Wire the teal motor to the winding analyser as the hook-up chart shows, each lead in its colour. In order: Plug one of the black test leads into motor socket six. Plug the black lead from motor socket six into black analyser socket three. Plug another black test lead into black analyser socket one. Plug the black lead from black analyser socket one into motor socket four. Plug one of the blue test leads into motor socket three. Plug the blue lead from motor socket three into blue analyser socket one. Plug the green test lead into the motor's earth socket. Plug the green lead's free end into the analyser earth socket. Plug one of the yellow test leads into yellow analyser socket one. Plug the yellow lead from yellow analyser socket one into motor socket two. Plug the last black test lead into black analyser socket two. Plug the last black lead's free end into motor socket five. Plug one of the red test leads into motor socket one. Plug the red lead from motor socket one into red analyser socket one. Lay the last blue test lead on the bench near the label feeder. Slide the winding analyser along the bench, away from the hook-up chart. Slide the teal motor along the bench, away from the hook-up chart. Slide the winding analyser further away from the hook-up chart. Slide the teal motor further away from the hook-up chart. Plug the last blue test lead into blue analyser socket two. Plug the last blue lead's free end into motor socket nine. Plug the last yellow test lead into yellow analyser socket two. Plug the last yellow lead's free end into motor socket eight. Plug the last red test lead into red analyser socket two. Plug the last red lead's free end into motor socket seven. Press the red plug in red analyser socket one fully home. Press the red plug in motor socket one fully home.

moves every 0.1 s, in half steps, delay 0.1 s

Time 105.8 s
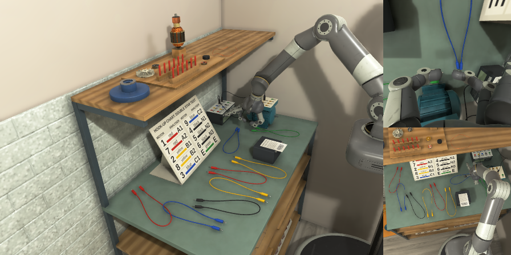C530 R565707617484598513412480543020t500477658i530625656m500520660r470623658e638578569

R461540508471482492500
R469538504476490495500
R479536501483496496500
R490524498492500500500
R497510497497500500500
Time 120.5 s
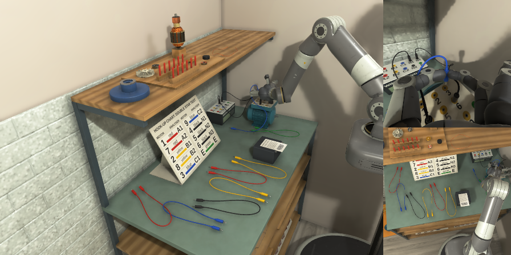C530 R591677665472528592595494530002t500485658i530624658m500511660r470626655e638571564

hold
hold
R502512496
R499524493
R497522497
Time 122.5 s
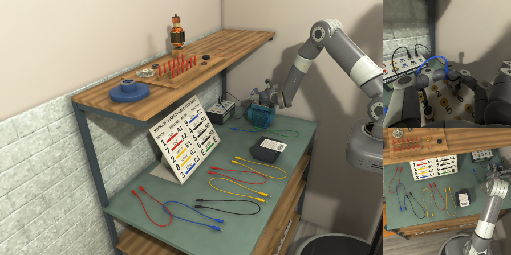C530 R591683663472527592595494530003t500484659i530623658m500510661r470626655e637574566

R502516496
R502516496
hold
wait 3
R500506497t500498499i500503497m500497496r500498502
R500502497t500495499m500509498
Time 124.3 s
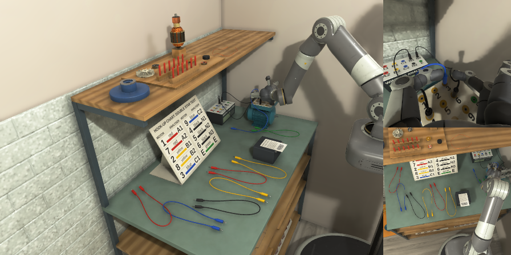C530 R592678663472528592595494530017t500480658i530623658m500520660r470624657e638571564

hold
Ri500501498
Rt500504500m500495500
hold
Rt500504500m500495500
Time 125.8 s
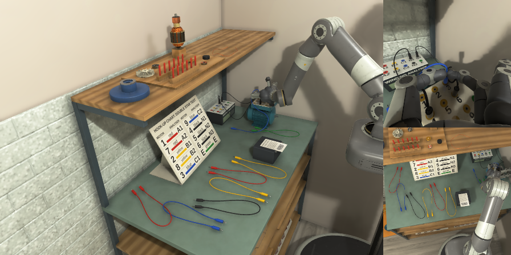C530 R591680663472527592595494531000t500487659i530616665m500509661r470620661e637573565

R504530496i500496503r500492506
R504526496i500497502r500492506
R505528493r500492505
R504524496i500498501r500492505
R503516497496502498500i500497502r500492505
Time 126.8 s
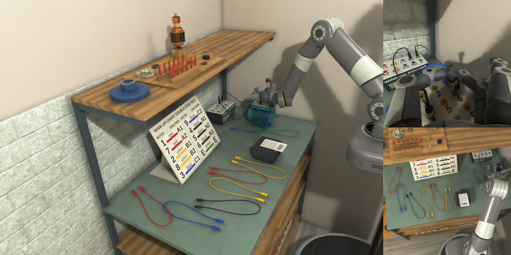C530 R592681662472527592595494530000t500487659i530604672m500509661r470599675e637573565

Rr500497501
R501508499t500514490i500501499m500478484r500502499
R501498499t500504495i500513492m500493493r500514492
R501496499t500493499i500516489m500508498r500521487
R500496500t500490500i500516489m500512499r500520486
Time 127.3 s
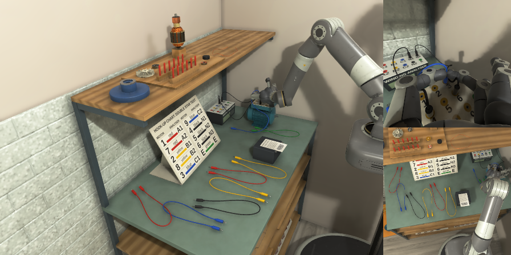C530 R592681663473528592595494530000t500486658i530612667m500509659r470610669e637573565

R499496499t500489501i500513490m500514501r500515489
R499498499t500494500m500511501
R500496494t500496499m500507500
R503492489
R505486479m500502500
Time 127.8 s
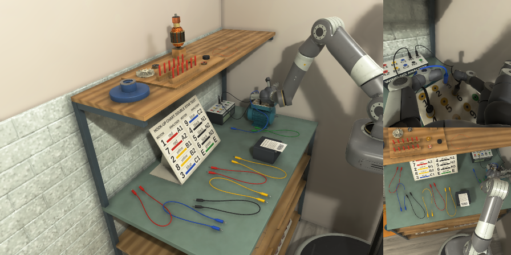C530 R592680661473528592595494530025t500477657i530624658m500525660r470624657e637571564

R508482471m500499500
R510474461
R512468454t500501501m500497500
R503466453m500496499
R489464458499500499500m500496499
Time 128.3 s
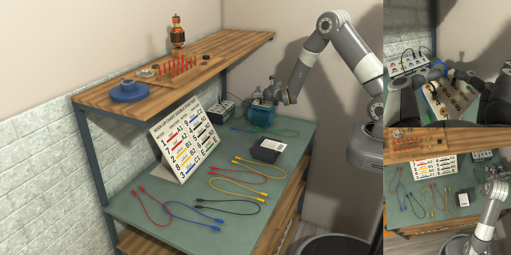C530 R594672650472528592595494530024t500476658i530624657m500524660r470624657e639563557

R475470466498492480500
R464478473498484453500m500498500
R460488477498478436500
R459496476500472432500
R461504476502470431500
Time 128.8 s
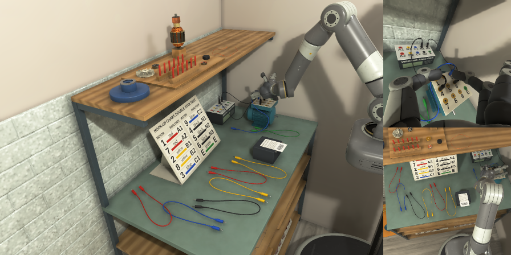C530 R585668642472540587577456545020t500477658i530624657m500521660r470624657e636554544

R466510474502468431500
R466516472500464432500
R469522469500462432500
R469530466499460433500
R468534465499456433500
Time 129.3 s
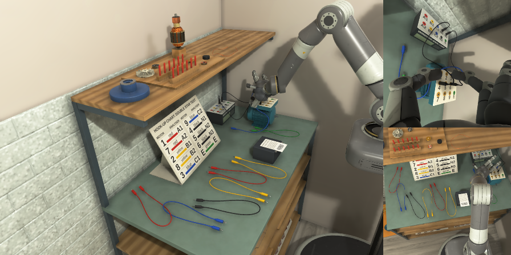C530 R576673634475557578516422561020t500477658i530624657m500520660r470624657e627554533

R470536465500452435500
R472538466500448438500
R473542468498444439500
R472544469498440439500
R474546472498436442500
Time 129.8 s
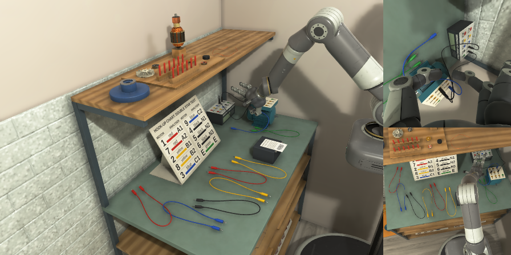C530 R567685624476572565440436548020t500477658i530624657m500520660r470624657e614560523

R476546476497434446500
R478544485496432449500
R476542492496430455500
R479540501495428459500
R480536510496424463500e529516579
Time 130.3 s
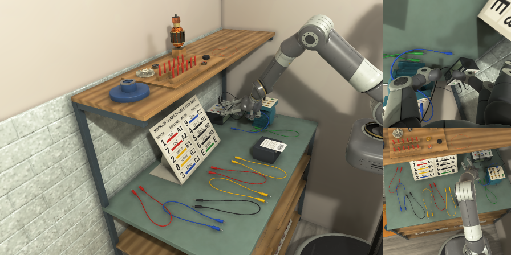C530 R561698620476585547403477493020t500477658i530624657m500520660r470624657e612565531

R481530520496424469500e539520589
R482528528495426474500
R483524537497426479500
R484524547495426483500
R485524552492432488500
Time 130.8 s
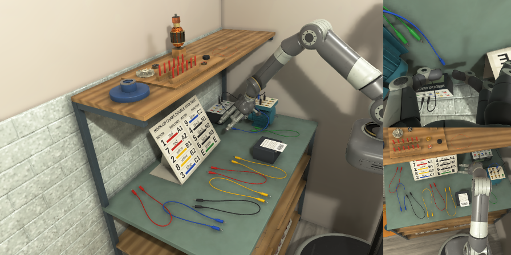C530 R556706628474593526430500428020t500477658i530624657m500520660r470624657e622575556

R486526553490444493500
R489528548489460497500
R493532531489480502500
R496526517491496502500
hold
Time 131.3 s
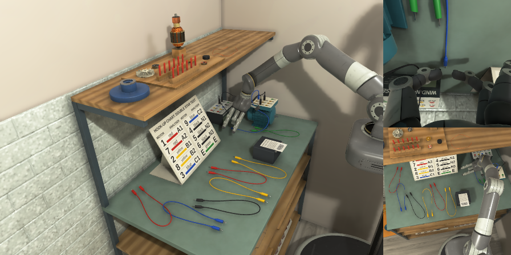C530 R553714638472596508456495410020t500477658i530624657m500520660r470624657e629592573

hold
R500500500501500501500
R499500499
hold
R497510500
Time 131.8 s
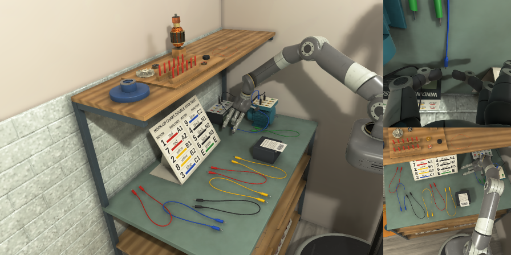C530 R553714637471595509456495410020t500477658i530624657m500520660r470624657e629592573

R497532503
R496546501
R497544500
R499536501
R500528500
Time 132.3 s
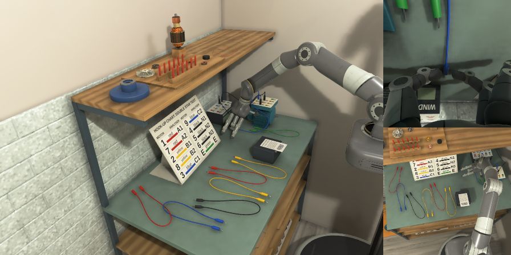C530 R552725638472595508456495410020t500477658i530624657m500520660r470624657e627600575

R500518500
hold
hold
Rt500503500m500496500
Rt500504501m500495500
Rm500495500
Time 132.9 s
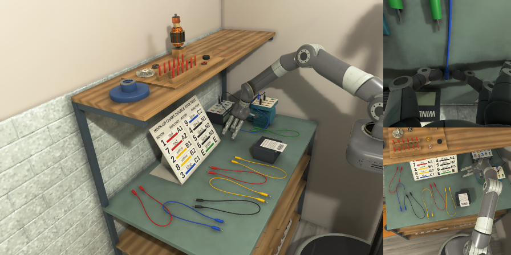C530 R552727638471595509456495410017t500478657i530624657m500519660r470624657e627601575

Rt500503501m500495500
Rt500503500m500495500
Rt500503500m500495500
Rt500503500m500495500
Rt500502499m500495497
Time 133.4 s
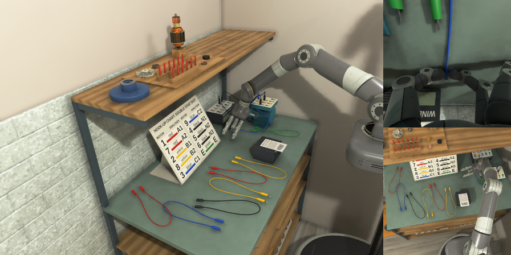C530 R552727638471595509456495410006t500483657i530624657m500512660r470624657e627601575

Ri500498501m500495497r500497502
Rt500503499i500497502m500494497r500496503
R501504499i500497502r500495504
Ri500495504r500496503
hold
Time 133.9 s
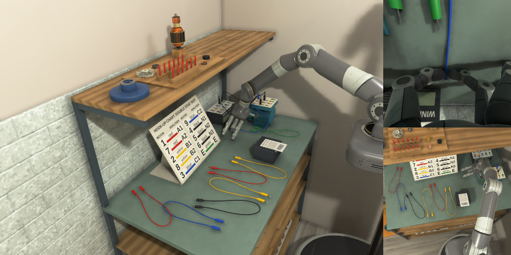C530 R552727638471595509456495410005t500483657i530621660m500511660r470619662e627601575

R501500499
R503478500
R507448502e505460487
R517418504507504502500t500504498i500498502m500494497r500499501
R528400504515508502500i500498502m500493497r500498502
R541394506520508504500t500505497i500496503m500492496r500496503
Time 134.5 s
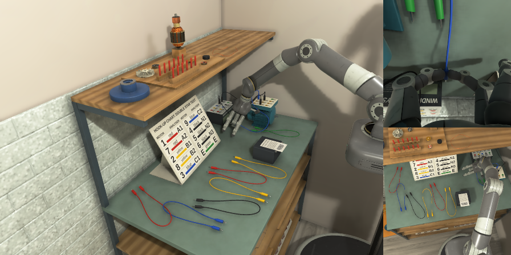C530 R555713639471595513454498411005t500483658i530617663m500511660r470617663e631586570

R546398506521508505500i500495504r500494505
R553404508521510505500t500506497i500495503m500491495r500493505
R556406508520510504500i500495503m500490495
R560408510521510502500t500507497i500497502m500489494
R563410513522510504500t500507496i500498501m500488493
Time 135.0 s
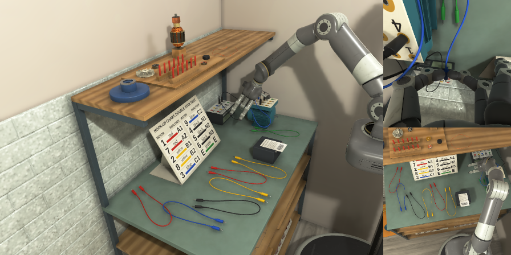C530 R569685641468588535446513417004t500483658i530610668m500511660r470610668e641561555

R563412510524510505500t500508496m500487493
R567414511524512505500m500487492
R569416510525512504500t500509495m500486492
R570418511525512504500m500485491r500499500
R570420511525510504500t500510495i500499501r500498501
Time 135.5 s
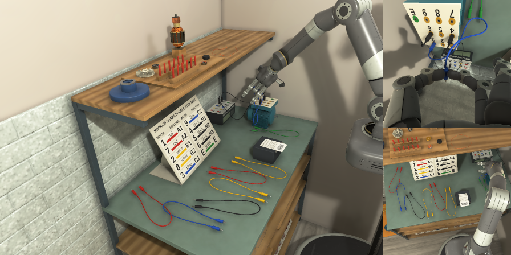C530 R586663645468577555438527427004t500483658i530609669m500511661r470609669e647548541

R572420513525510504500t500510494i500498501m500484490
R572424513525512504500
R570428511525512504500t500511493i500498501m500482489r500498501
R569430510527514505500t500512493i500498501e509482448
R573430512528516507500i500498502m500481488r500497502
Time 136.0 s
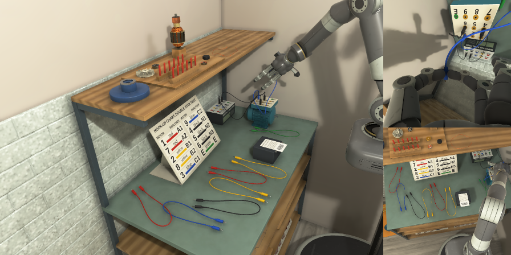C530 R608639648472558577428540443004t500483658i530607670m500511661r470607670e653538520

R576432512529518511500
R575432510530522515500t500513492i500497502m500480487r500497502
R575432510532524520500m500479486
R573434509533522521500
R572438507536520524500t500514491i500498501m500478485r500497501
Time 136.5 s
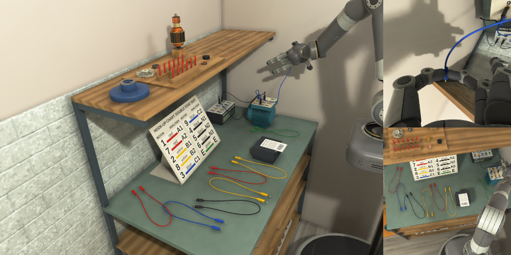C530 R629619651482530594414540470004t500484658i530603672m500511661r470603672e660535513

R571440506536520527500
R564444504537518528500t500515491i500497501m500476484r500497501
R561450501538518533500
R555456498538514536500t500516490i500497501m500475483r500498501
R548464494538510538500
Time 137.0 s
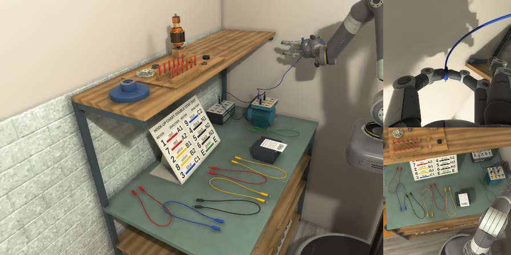C530 R648602652495494600402519496004t500484659i530599674m500511661r470600673e659535516

R539474486539506546500t500517489i500498501m500474481r500497502
R526484484538502544500i500497502r500497502
R514494492524500527500
R504500499
hold
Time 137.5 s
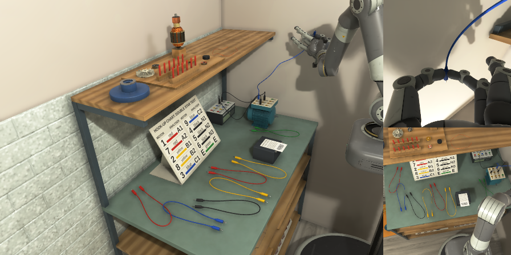C530 R656596649504468595401487500004t500484659i530597675m500511661r470597675e651539524

Rt500516489i500498501m500475482r500498501
Rt500513492i500496502m500480487r500495502
Rt500509494i500495502m500485490r500494502
Rt500508495i500497501m500486492r500497501
R499500501501500501500i500500499r500501500
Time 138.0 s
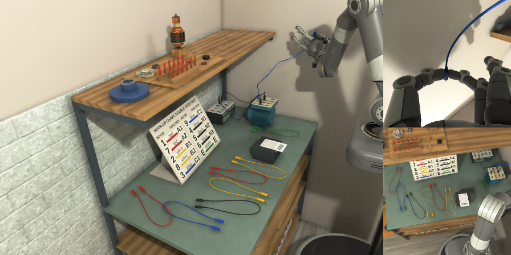C530 R656596649505467594401486500004t500484659i530592678m500511661r470591678e650540525

Ri500502499
hold
hold
R498508486510492523500
R491516473521482549500i500501500r500501499
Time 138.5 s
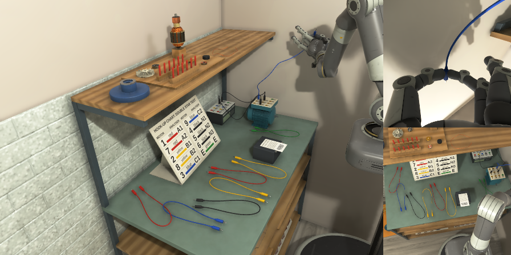C530 R656596649505466594401483499004t500484659i530594677m500511661r470593677e648541526

R476530468520474557500t500509494m500485490
R460544466514470560500t500511493m500483488
R443556465506464560500t500513492m500480486
R431564469499462558500t500514491m500478485
R423568476492462556500t500516490m500475483
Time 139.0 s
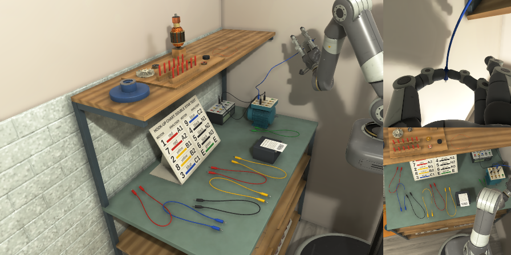C530 R648606640502457590425440473004t500484659i530595677m500511661r470594676e640547534

R417568481488464555500t500517488m500473480
R416568488484468553500
R413568493481472550500
R411566500480474546500e478520515
R411564506478474544500
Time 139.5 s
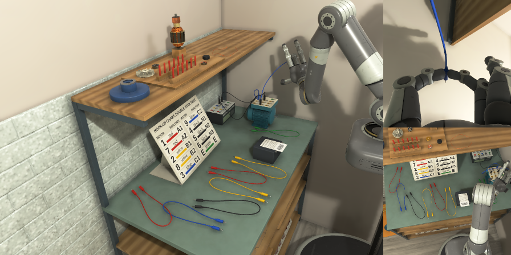C530 R622627636492469595482407468004t500484659i530595677m500511661r470594676e629555538

R413560515478476544500
R409558519477478543500
R407558523476480541500
R408556530476482539500
R411552536474484537500
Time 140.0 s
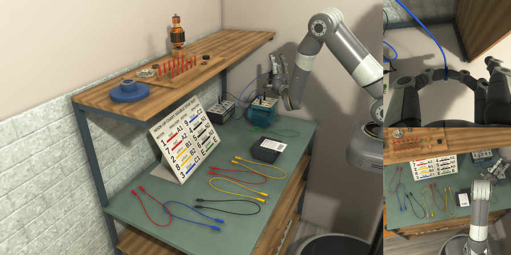C530 R597644641482483597527404489004t500484659i530595677m500511661r470594676e623563544

R411550539473484538500
R413550542474484537500
R413550544473486536500e499532534
R413548547472488534500e500534535
R417546552472490534500e498538537
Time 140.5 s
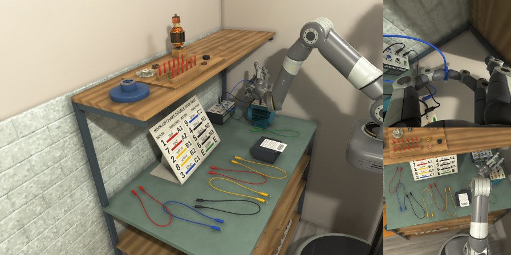C530 R571659652473499596560422515004t500484659i530595677m500511661r470594676e620573552

R418548553473490533500
R418550553473490533500
R420550555470492533500
R423550555470494533500
R427552556472494531500
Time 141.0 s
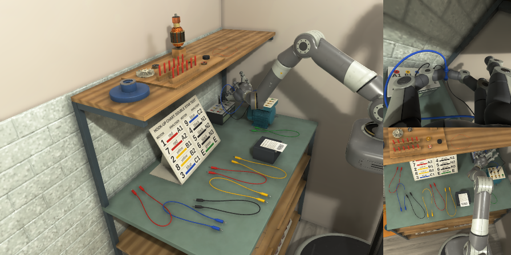C530 R548673667465513593580452537004t500484658i530595677m500511661r470594676e618589562

R431556555470494530500
R438558551470496530500
R449558545473496527500
R465554532481496518500
R485542522491498508500
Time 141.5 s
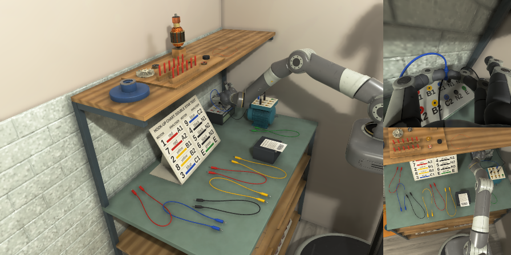C530 R531688679458525587587485546004t500484658i530595677m500511661r470594676e617606569

R495522510497498503500
Rt500517489i500499500m500474482
R500498500t500514492i500497501m500479486r500497501
Rt500510494i500496501m500484490r500495502
R499500499t500509495i500498501m500485492r500498501
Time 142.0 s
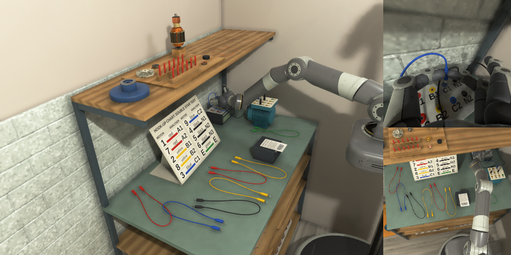C530 R529694682456527586587491548004t500484659i530593677m500511661r470593677e617613571

Ri500509496r500508497
Ri500516492m500485491r500516492
Ri500516492r500516492
Ri500515491r500515491
Ri500515490r500515490
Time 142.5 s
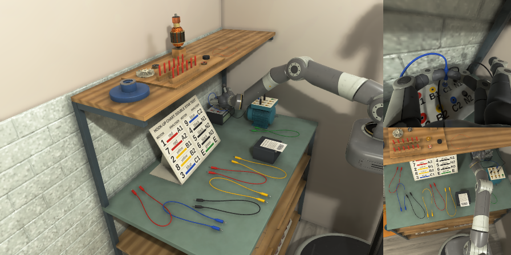C530 R529694682456527586587491548004t500484659i530607670m500510661r470606670e617613571

Ri500515489r500515489
Ri500513489r500513490
Ri500508493r500509493
hold
R501500501
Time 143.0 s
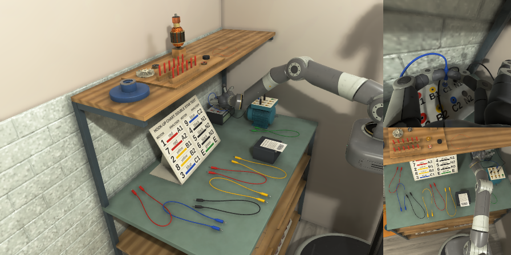C530 R529694682456527586587491548004t500484659i530623659m500510661r470626656e617613571

hold
hold
hold
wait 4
R499510499
R497520500
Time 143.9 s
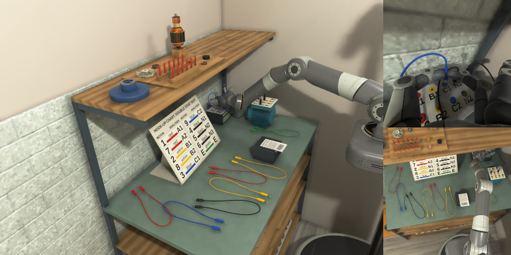C530 R529695682456527586587491548004t500484659i530624658m500510661r470625657e617614571

R497520503
R498512504
R498508504
R498508504
hold
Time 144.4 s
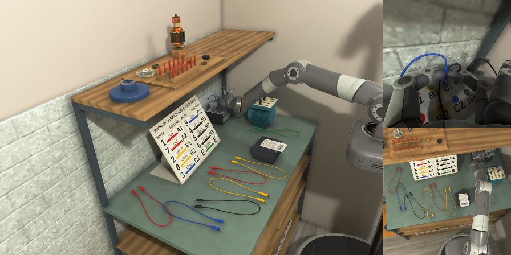C530 R529699683456527586587491548004t500484659i530624658m500510661r470625657e616619572

R499504499
R499504496
R503504494
R507504490
R509504489
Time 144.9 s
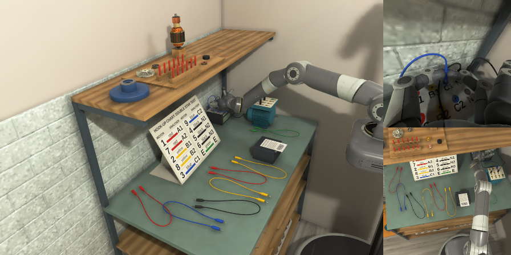C530 R529699682456527586587490548004t500484659i530624658m500510661r470625657e616618572

R506506492
R503506497
R504508502
R503512503
R501514501
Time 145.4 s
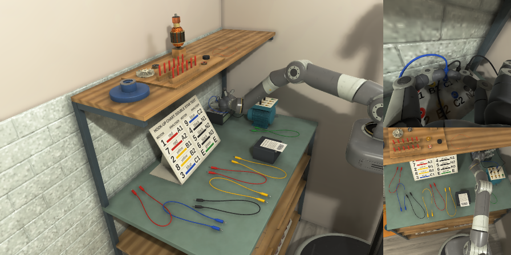C530 R530700682456527586587491548004t500484659i530624658m500510661r470625657e616618572

R501514501
R501510501
hold
hold
R500504500t500497499i500502498m500508498r500500499
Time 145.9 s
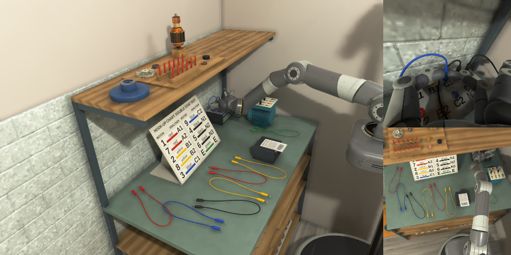C530 R530700682456527586587491548004t500484659i530624658m500511661r470625657e616618572

R501500499t500496499m500509498
R501498499t500495498m500510498r500502498
R500492500i500502498m500505500
R496478501m500500501
R496466504t500498500
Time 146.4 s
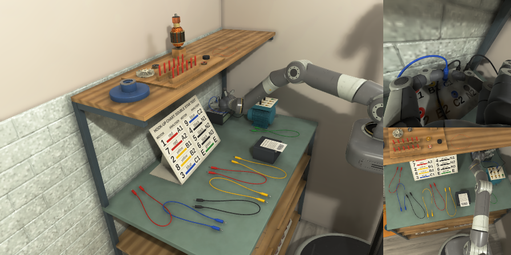C530 R530699682456527586587491548017t500479657i530623658m500519659r470623659e616616572

R498474504t500499501
Rt500501501m500499500
Rr500502498
hold
hold
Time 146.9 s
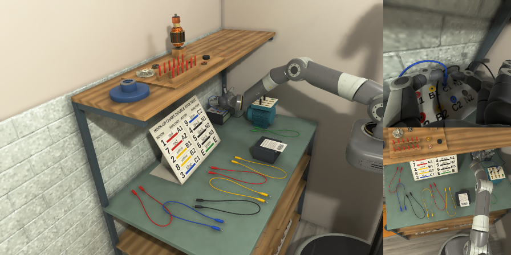C530 R529695682456527586587490548015t500480657i530623658m500518660r470623658e617614571

hold
R501500501
R503500503
hold
hold
hold
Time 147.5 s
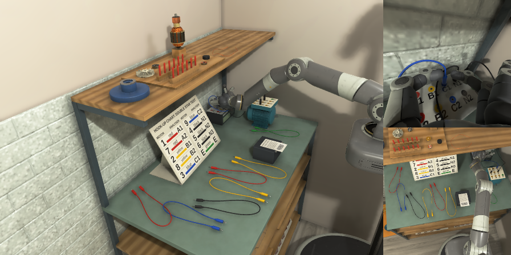C530 R530695683456527586587491548015t500480657i530623658m500518660r470623659e617614572

Rt500504500i500501499m500495500r500502498
hold
Rt500504500m500495500
Rt500504500i500502498m500495500
Rm500495500
Rt500504500m500495500
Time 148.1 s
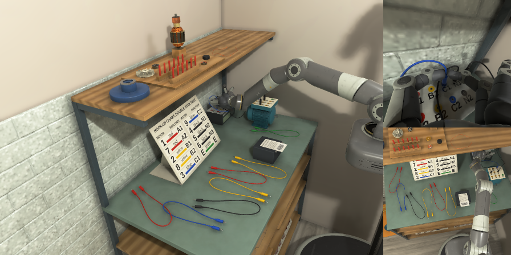C530 R530695683456527586587491548003t500485658i530622659m500511660r470622659e617614572

Rt500504500m500495500
Rt500504500m500495500
R500504500t500500499m500499499
R501514499t500506496i500501499m500488493r500501499
R501524499t500513492i500497502m500479486r500497502
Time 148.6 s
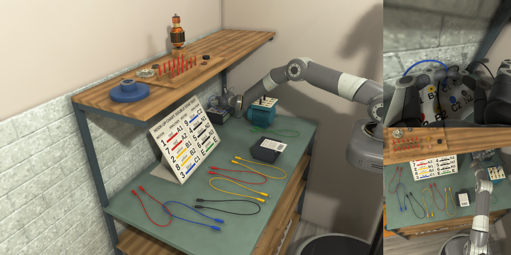C530 R530696683456527586587491548000t500486658i530622660m500508660r470622660e617615572

R501528499t500518489i500494505m500473481r500493505
R502532496i500492506r500492506
R503536494i500494504r500495504
R503532494t500517488i500496503r500498501
R505532493i500499501
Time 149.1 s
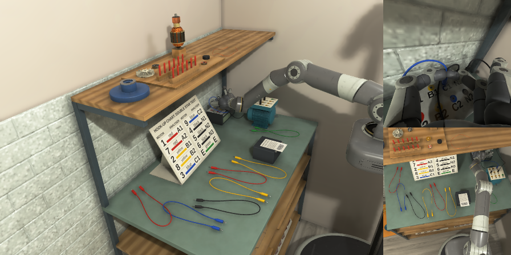C530 R530697683456526586587491548000t500487659i530607671m500507660r470609670e617618572

R502530493m500473480r500499500
R502522493r500495503
R502520496r500493504
R502520496
Ri500499500r500495502
